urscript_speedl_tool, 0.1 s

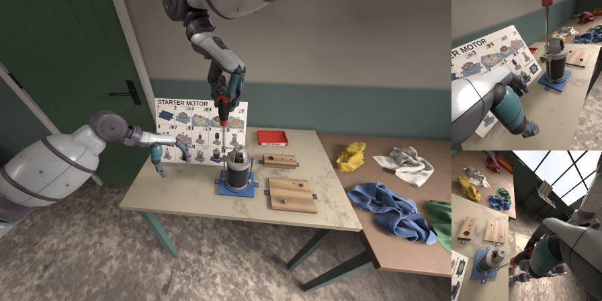R -6 231 443, -8 98 -16, 82 -2 -57, 11, tips 23 37 152, 25 82 155, 9 55 79. L -197 484 433, 23 95 -20, -66 0 -75, 84, tips 22 -6 153, 33 -110 155, 9 -110 154. Base. Camera 610, 0 69 73, 100 0 0

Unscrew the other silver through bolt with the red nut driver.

speedl(in_tool([0.007, 0.001, 0.035, -0.07, -0.10, 0.01]), a=5) # right
rq_move(254) # right
set_thumb([0.000, 0.000, 0.000]) # right
set_index([0.000, 0.000, 0.000]) # right
set_middle([0.000, 0.000, 0.000]) # right
speedl(in_tool([0.000, 0.000, 0.000, 0.00, 0.00, 0.00]), a=5) # left
rq_move(74) # left
set_thumb([0.000, 0.000, 0.000]) # left
set_index([0.000, 0.000, 0.000]) # left
set_middle([0.000, 0.000, 0.000]) # left
set_base([0.000, 0.000, 0.00])
